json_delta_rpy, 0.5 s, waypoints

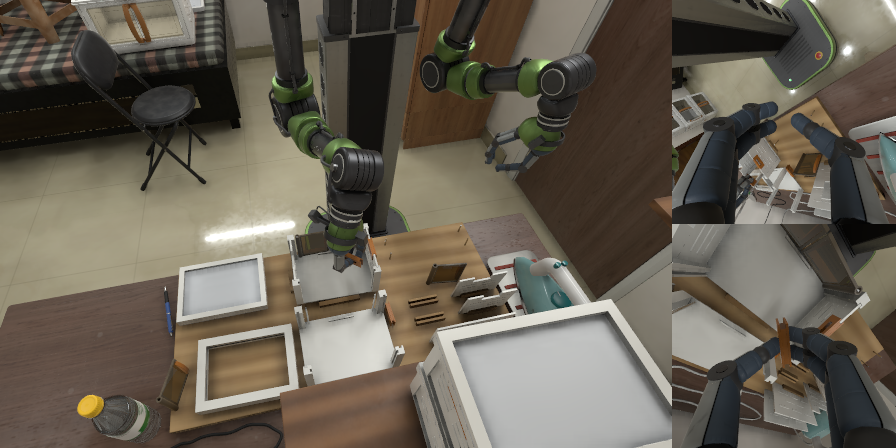R 427 -164 160, -8 15 -99, -74 66 16, 2, tips 0 -10 143, 12 9 146, -12 9 146. L 270 236 217, -29 -41 -87, 65 58 -49, 14, tips 0 16 146, 12 -15 146, -12 -15 146. Base. Camera 830 -273 842, -59 11 -80, 20 98 -1

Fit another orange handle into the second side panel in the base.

{"right": {"position": {"x": -28.1, "y": -95.5, "z": -6.2}, "rotation": {"roll": 1.4, "pitch": -2.9, "yaw": -35.2}, "grip": 0.00, "thumb": {"thumb_x": 0.0, "thumb_y": 29.0, "thumb_z": -18.0}, "index": {"index_x": 0.0, "index_y": -27.4, "index_z": -15.9}, "middle": {"middle_x": 0.0, "middle_y": -27.2, "middle_z": -15.4}}, "left": {"grip": 0.12, "thumb": {"thumb_x": 0.0, "thumb_y": 0.3, "thumb_z": 0.1}, "index": {"index_x": 0.0, "index_y": -0.4, "index_z": 0.1}, "middle": {"middle_x": 0.0, "middle_y": -0.4, "middle_z": 0.1}}, "base": {"forward": 0.0, "left": -0.1, "turn_left": 0.0}}
